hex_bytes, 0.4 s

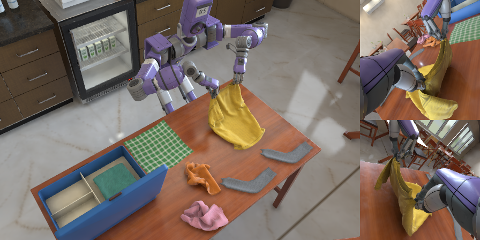R 223 1272 1257, 18 98 -3, 98 -18 -12, 0, tips 14 43 124, 22 52 126, 5 46 124, -13 47 122. L 356 1272 1359, -2 98 -19, 14 19 97, 0, tips 14 -42 125, 21 -53 126, 3 -50 126, -13 -47 121. Base. Camera 1486, 3 77 64, 100 -3 0

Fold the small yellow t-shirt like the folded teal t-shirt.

94C67A9CA94D8416C4FFF80080080080080080080080080080080080094298A9C36BC83493CFFF800800800800800800800800800800800800800800800
